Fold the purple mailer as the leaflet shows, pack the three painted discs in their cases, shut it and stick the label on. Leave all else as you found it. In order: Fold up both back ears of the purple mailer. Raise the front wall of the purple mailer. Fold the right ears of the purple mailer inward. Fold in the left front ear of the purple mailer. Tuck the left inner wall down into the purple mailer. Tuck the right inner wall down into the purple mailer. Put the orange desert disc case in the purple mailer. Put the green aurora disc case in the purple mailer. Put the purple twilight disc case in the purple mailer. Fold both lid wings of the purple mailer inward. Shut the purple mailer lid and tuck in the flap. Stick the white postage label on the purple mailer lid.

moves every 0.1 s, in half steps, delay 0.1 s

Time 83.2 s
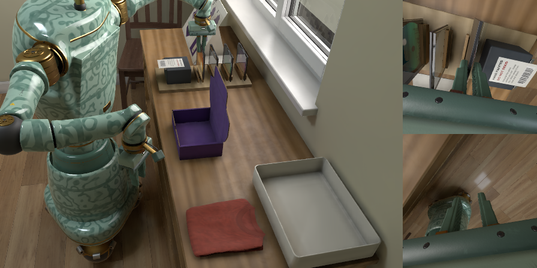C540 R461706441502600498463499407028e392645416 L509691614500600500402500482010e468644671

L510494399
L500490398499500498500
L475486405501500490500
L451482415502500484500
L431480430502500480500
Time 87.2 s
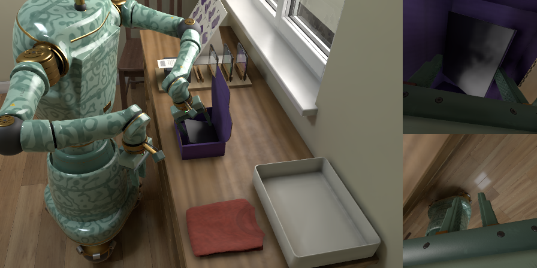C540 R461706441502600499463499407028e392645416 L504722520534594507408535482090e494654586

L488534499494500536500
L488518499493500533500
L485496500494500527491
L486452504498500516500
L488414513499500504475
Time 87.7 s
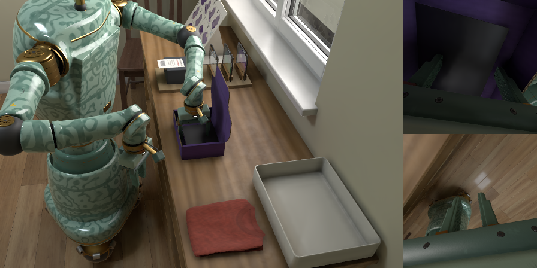C540 R461706441502600499463499407028e392645416 L501729519502600501402502481090e493662590

L486404535
L481416559500498500485
L479436581
L477454595502500501486
L477462602
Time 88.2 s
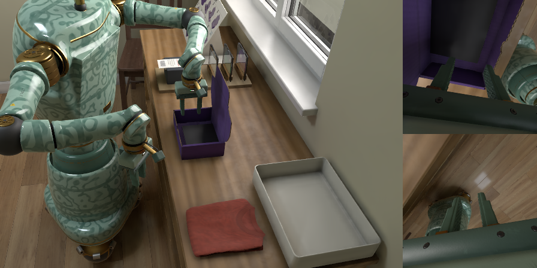C540 R461706441502600499463499407028e392645416 L497707531500600499402500481050e497648604

L477464602
L475464601
L475464603
L479464604
L485466604e461488599
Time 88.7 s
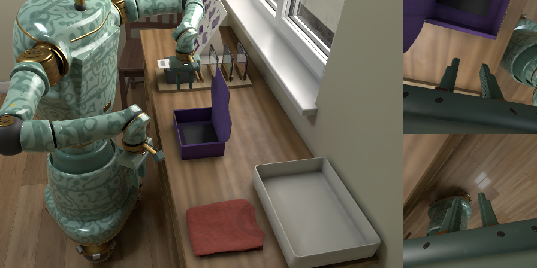C540 R461706441502600499463499407028e392645416 L490697558501600499402501481036e494640631

L502470601
L524476598
L546484592
L564490587
L572492583502500501500
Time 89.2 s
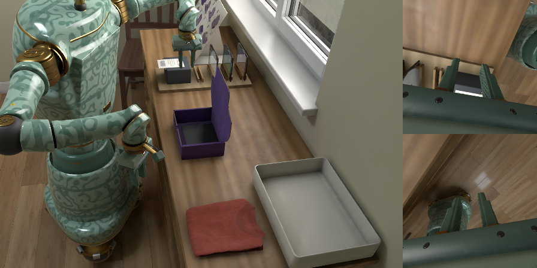C540 R461706441502600499463499407028e392645416 L494690585501600499402500481036e481639657

L575494580
L575494580
L574494582502502499500
L574492582
L574492582
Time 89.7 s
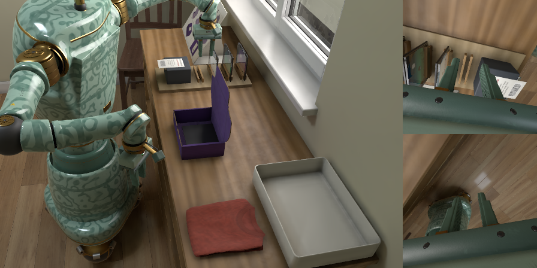C540 R461706441502600499463499407028e392645416 L514688607500600499402499482036e473642666

L574494582
L575492580
L575492580
L570494576504500499500
L543496548
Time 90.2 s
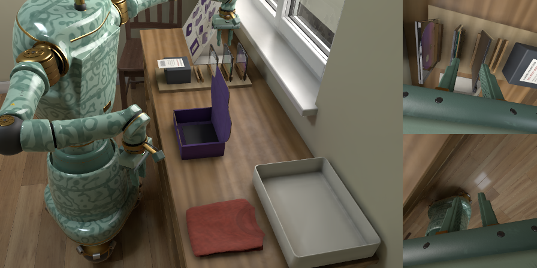C540 R461706441502600499463499407028e392645416 L534686629500600499402499483036e473643666

L514498516
hold
hold
hold
hold
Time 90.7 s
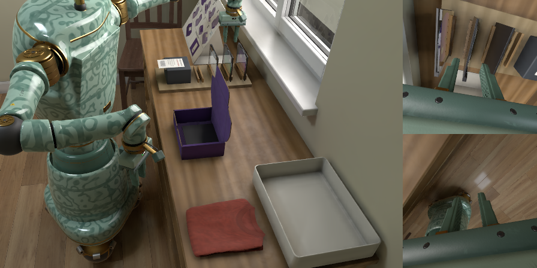C540 R461706441502600499463499407028e392645416 L540686635500600500402500483036e474643665

L500496500
hold
hold
hold
L497542497498500499500
L495580495498500499496
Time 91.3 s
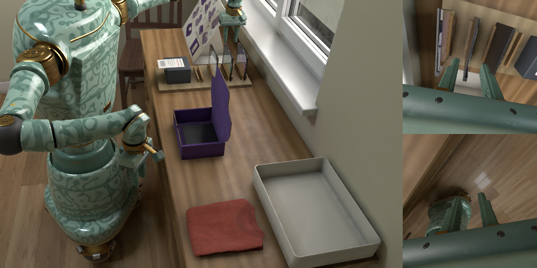C540 R461706441502600499463499407028e392645416 L540686635500600501402500482036e475643665

L496576499
L498552499500502500494
L498528499
L498514499
hold
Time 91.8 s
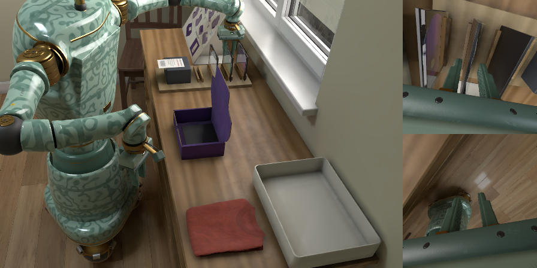C540 R461706441502600499463499407028e392645416 L539702634500600500401500483028e474648665

hold
L498498499500498500480
hold
hold
hold
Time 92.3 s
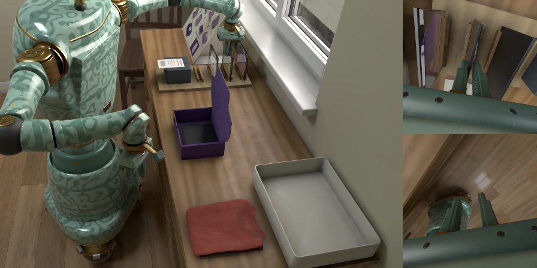C540 R461706441502600499463499407028e392645416 L539703634500600500402500482010e474649665

L502458492
L504424478
L508440444
L514476415e537484457
L518494401
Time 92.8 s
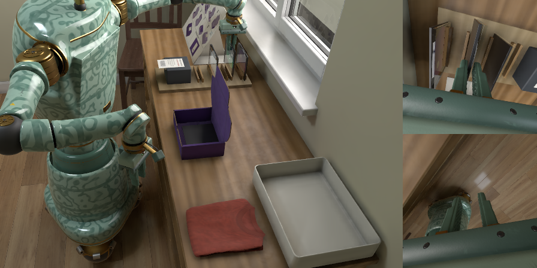C540 R461706441502600498463499407028e392645416 L541692623500600500402500482010e479644660

L517494399
L506492400499500498500
L493492402
L466492415501500496500
L439490430500502494500
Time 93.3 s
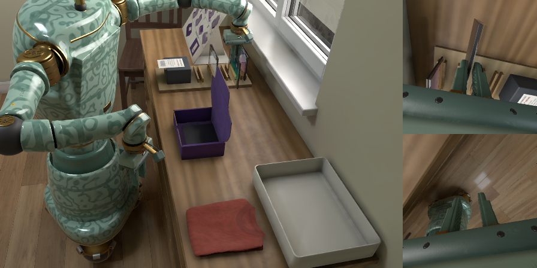C540 R461706441502600498463499407028e392645416 L542690598501600500402501482010e488643647

L418486452499502489500
L406486471502500486500
L402488478502498484500
L402488480501500484500
L402488480502500484500
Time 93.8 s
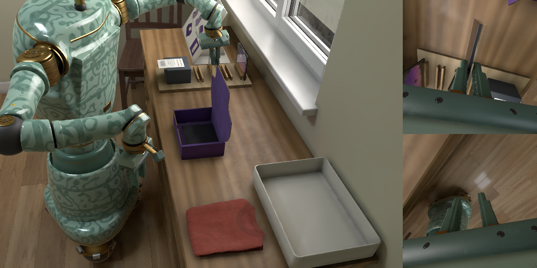C540 R461706441502600499463499407028e392645416 L519688586514599502403514482010e485640652

L405488477502500484500
L413490461502500484500
L425494443502500484500
L447500424502500484500
L471504411502500484500
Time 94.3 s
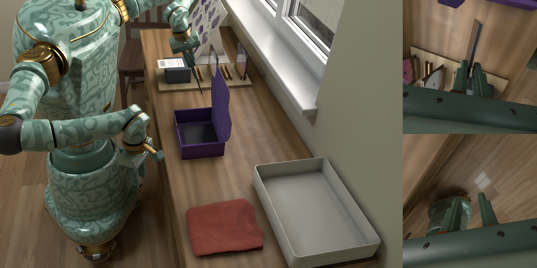C540 R461706441502600498463499407028e392645416 L496686575530595505406530483010e487633647

L491506402502500484500
L502508399502500484500
L506508400502500484500
L510508401501500482500
L510508399501500482500
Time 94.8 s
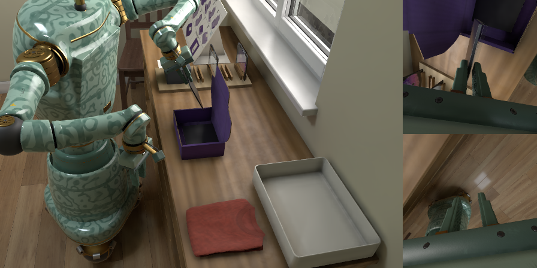C540 R461706441502600498463499407028e392645416 L495688545546588509413547483010e495625607

L508508398501502482500e486510388
L508508398501502482500e480516394
L508508407501500484500e474514403
L504504441501500490500e482512441
hold
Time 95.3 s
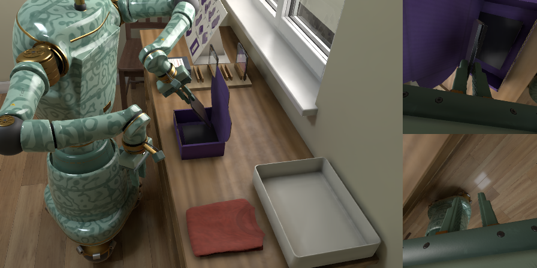C540 R461707440502600499463499407028e392645416 L497691520558581512421559485010e490628580

hold
hold
L515518498499500496500
L528538496500500494500
L534546497502500494500
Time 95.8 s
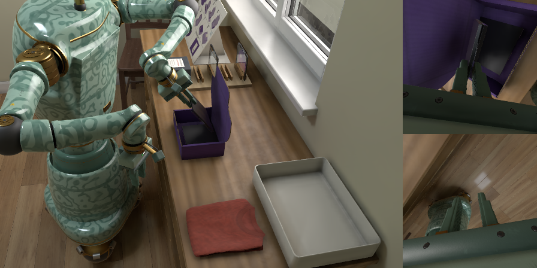C540 R461706441502600499463499407028e392645416 L500694520559580511422560484010e490630580

L532546497500500494500
L523550500500500494500
L514552502502500494500
L508540502
L504520501501500498538
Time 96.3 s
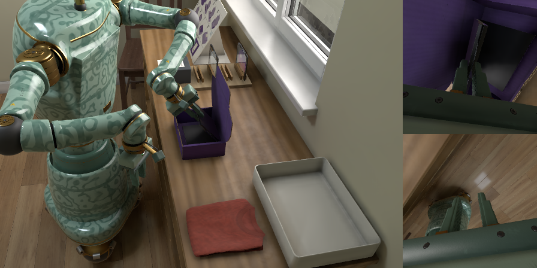C540 R461706441502600499463499407028e392645416 L507708520563577513425564485010e491641579

L499506502
hold
hold
L500500500499500504524
L498508501495500517500
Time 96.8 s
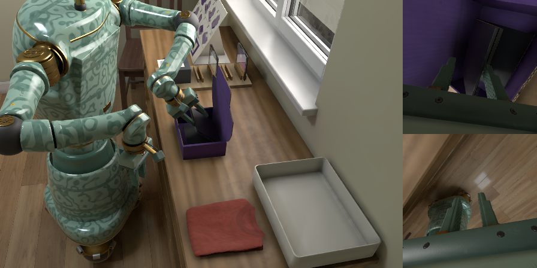C540 R461706441502600499463499407028e392645416 L507710520563576513425564485063e491643579

L496520501494500529518
L498532501494500536500
L498542499493500538500
L494548498491500537500
L490550499491500537500
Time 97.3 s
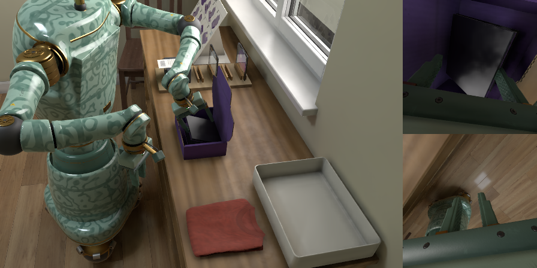C540 R461706441502600499463499407028e392645416 L506718520538592507409538482090e494650586

L490544499493502538500
L490534499494500536500
L488516499493500531500
L485496500494500527492
L485454508498500516500
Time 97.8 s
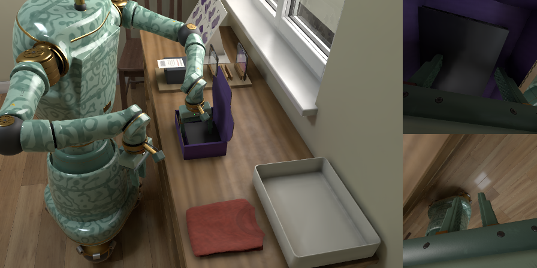C540 R461706441502600499463499407028e392645416 L503726519505600501402505481090e494660590

L486418521498500506483
L481412544
L480426569500500500486
L480444586
L477458595502500501485e504472588
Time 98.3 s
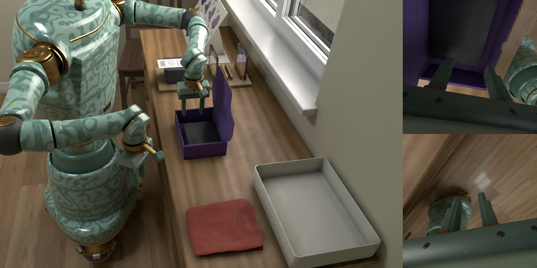C540 R461706441502600499463499407028e392645416 L499708531500600498402500481053e497650602

L476464599e498478595
L478466600502500501497
L477466602
L477464602
L480466600
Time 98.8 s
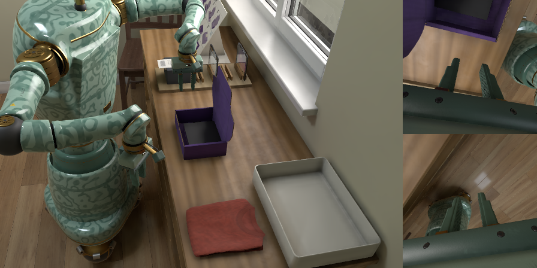C540 R461706441502600499463499407028e392645416 L492698557501600499402500481035e495643628

L488468601
L509472598
L534480593
L559488584
L574492575
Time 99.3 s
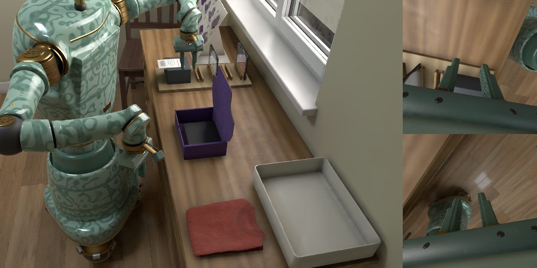C540 R461706441502600499463499407028e392645416 L496691583500600499402500481035e483639654

L580494571
L582494571
L582494571502500499500
L582494571
L582496571502502499500
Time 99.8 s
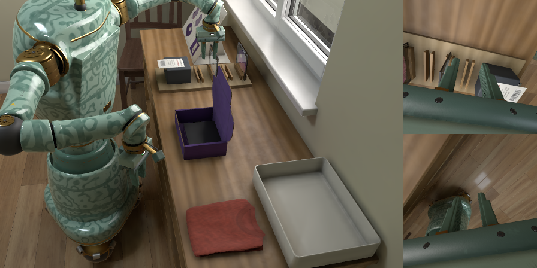C540 R461706441502600499463499407028e392645416 L517689603500600499402500481035e476642663

L582496571
L582494571
L582494569
L582494569502500499500
L582494571
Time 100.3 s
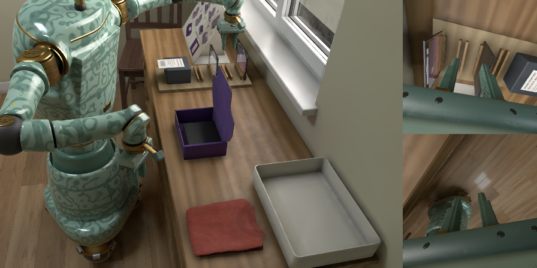C540 R461706441502600499463499407028e392645416 L542688624499600498402499482035e479643660

L583492572
L577492566
L547496540
hold
L501498502
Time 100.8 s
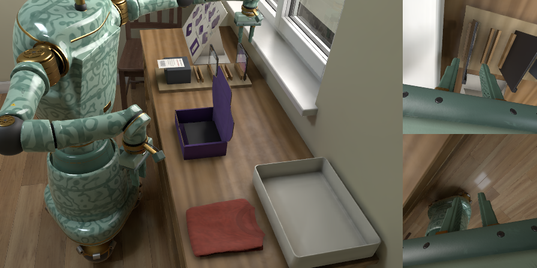C540 R461706441502600499463499407028e392645416 L557687637499600498402499483035e486643650

hold
L499506502502500499500
L498538501502502499500
L496570501502502499496
L495570503
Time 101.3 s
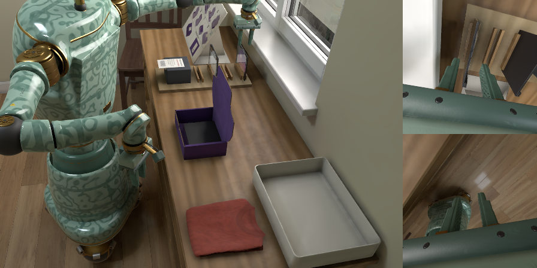C540 R461706441502600499463499407028e392645416 L556693637501600500401501483035e486645651

L497550503500500500496
L498526499
L498512499
L500504500
hold
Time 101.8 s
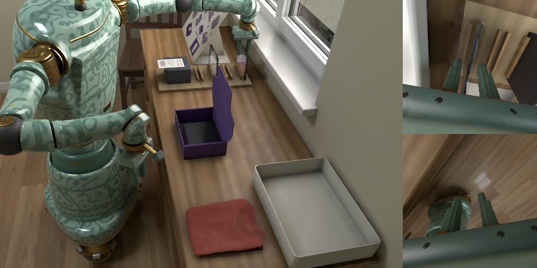C540 R461706441502600499463499407028e392645416 L556703637501600501401501483028e485650652

hold
L498498499500500500481
hold
hold
L499500502500500500497
hold
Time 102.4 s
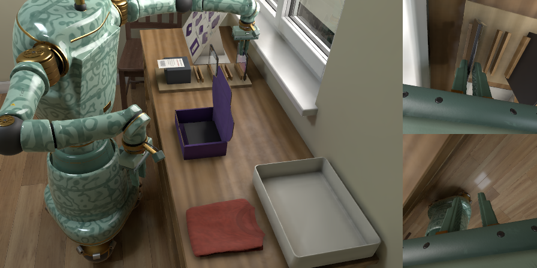C540 R461706441502600499463499407028e392645416 L556703637500600501401500483010e485650652

hold
L500460492
L502426478
L508438444
L515474413
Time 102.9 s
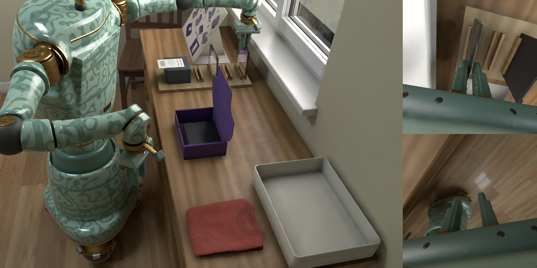C540 R461706441502600498463499407028e392645416 L557692631500600500401501483010e487646649

L518494399
L515496398
L506494400501500498500e520488443
L493492400
L463490412
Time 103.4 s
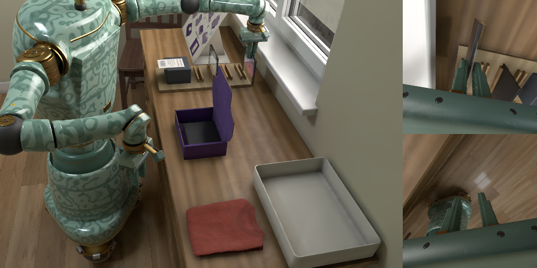C540 R461706441502600499463499407028e392644416 L560691603501600501401501483010e494644633

L432492431499500496500
L413490454501500490500
L402490472501500488500
L398490479499500487500
L397490481500500485500
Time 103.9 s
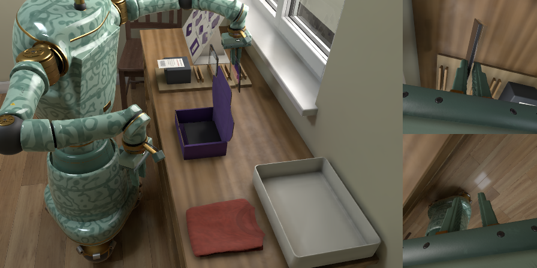C540 R461706441502600499463499407028e392644416 L537688590510599503402511483010e488642646

L399490483502500486500
L399490483502498486500
L397490481502498486500
L400490478502500486500
L408490465502500486500
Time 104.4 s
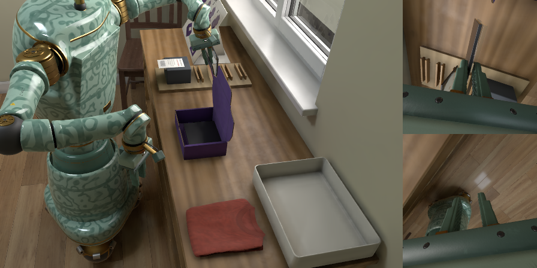C540 R461706441502600499463499407028e392645416 L512686585524597505405525483010e484639653

L417494449502500486500
L440500427502500486500
L465504411502500486500
L487506401502500486500
L500508398502500484500
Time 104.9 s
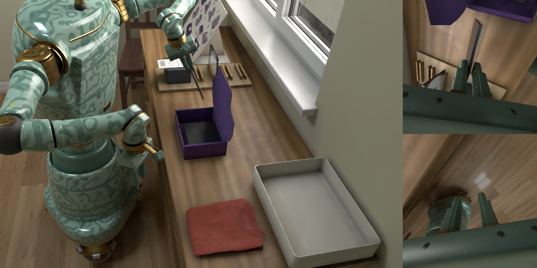C540 R461706441502600498463499407028e392644416 L496687566538592508409538483010e491631635

L507510396502500484500
L507510396502500484500
L507508396501500484500
L509508396501500484500e488512388
L509508395501500484500
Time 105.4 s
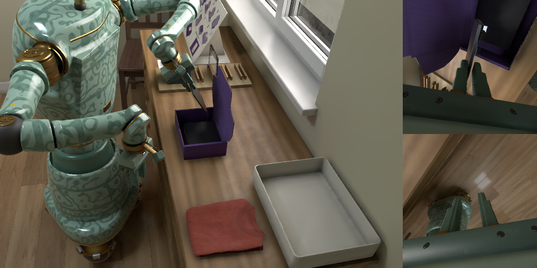C540 R461706441502600498463499407028e392644416 L498690537551585511416552484010e495627601

L509508403500502485500
L504504441500502492500
L501500482
L502498501499500498500
hold
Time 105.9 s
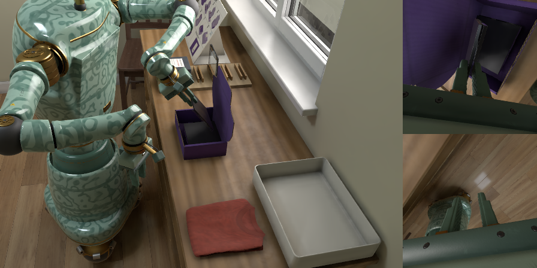C540 R461706441502600499463499407028e392645416 L500691521557581512421559484010e491630581

hold
R527480508504486493500 L526526495499500496500
R556460516506470487503 L548554493501500490500
R569454520506466485500 L542564499500500492500
R567454521507466483500 L522558502500500494500
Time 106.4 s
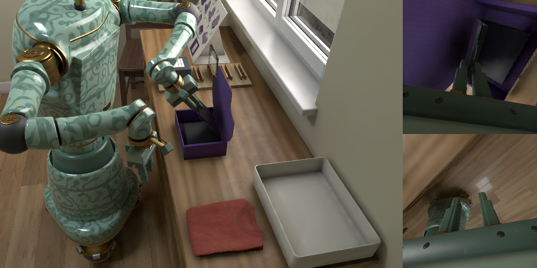C540 R469701443508600502477504403031e395644416 L506699520561578513424563484010e491636581

R563452520507466481500 L508538502
R563452520509466484503 L499520502501500498538
R565452521509466484500 L499508502
R565454521507466483500 L500504500499500502540
R563454520507466483500 L498508499498500516524e507520519
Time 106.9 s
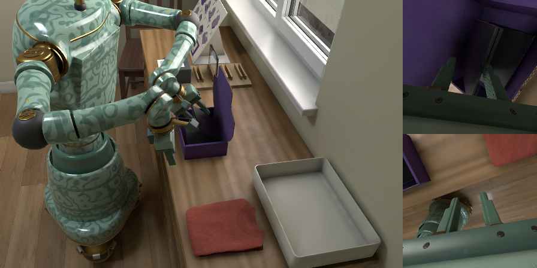C540 R488688449520597515511513401034e406642419 L508707520563577513425564484060e492643580

R563454520507466483504 L496518501496500530528
R565452521507466483500 L498534501493500538500
R563452520507466483500 L498544501491500537500
R562452522507468481500 L494548500491500537500
R562452522507468481500 L492550500491500537500
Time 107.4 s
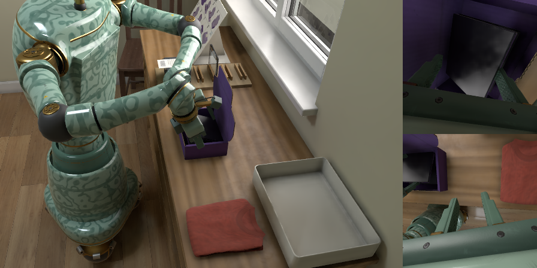C540 R507674455527591531547516413038e422641426 L507717520534594507408534481089e494653588

R562452522507466483500 L490544499491500537500
R561454526507466483500 L488532499494500536500
R557458535507466483500 L486516498493500531500
R551462546507468483500 L485496500494500527483
R543470560507468483500 L488460507498500516500
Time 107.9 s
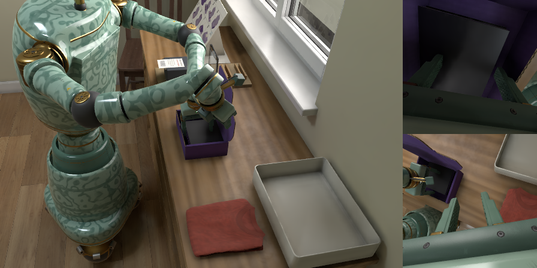C540 R523662464527584547575512435038e439638439 L504723519502600500402502480084e494661591

R532478570507466483500 L487430517499500504471
R522486577507466483500 L481426536
R515492579507468483500 L480440557500500500483
R510496580507468483500 L479456573
R508496575507470483500e520508524 L479464581
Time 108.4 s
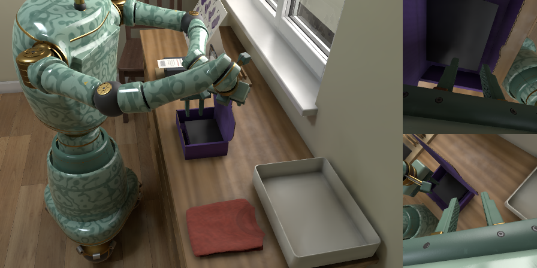C540 R529659483522577559591504460038e447639448 L500708529500600499402500480038e497652600

R503498547505480491500e510502517 L478468583
R500498515 L478470583
L478470583
L477474579501500502500
L486484550
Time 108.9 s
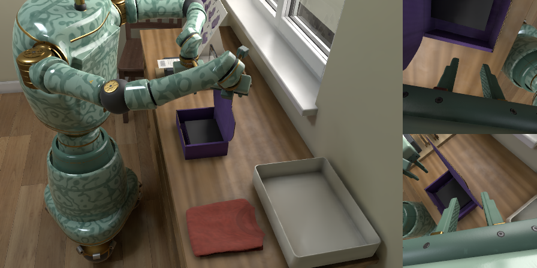C540 R530659491519574564596500471038e449640452 L494699553500600499402500480038e496644627

L495494517
hold
hold
hold
hold
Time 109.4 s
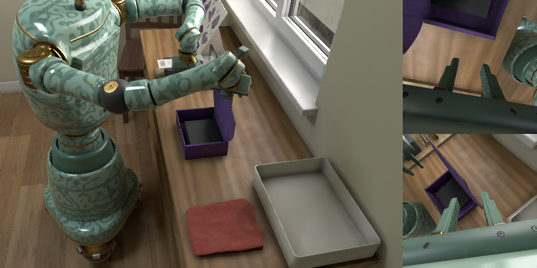C540 R530659491519575564596500471038e449640452 L493698555500600499402500480038e495643628

B500498502
B499491509
B498481519
B497471530
B497463539
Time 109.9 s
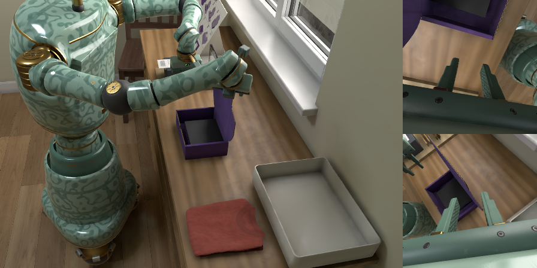C540 R530659493516575565597500475038e451640450 L491698555500600499403499476038e491643628

R498498499 B496456546
B496451551
B496447556
B496444559
B496443559
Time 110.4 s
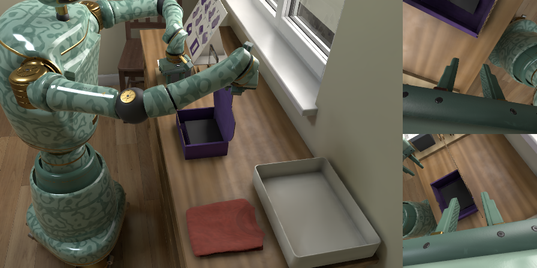C540 R531659499502575567600500497038e464640440 L480698551500600499410500456038e463643622

B496444557
B496447555
B497452550
B497459543
B497467535
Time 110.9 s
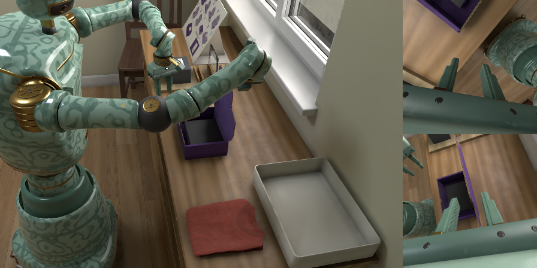C540 R532659503490574566599500515038e475640434 L471698545500600499420500440038e444643613

B497475527
B498484517
hold
hold
hold
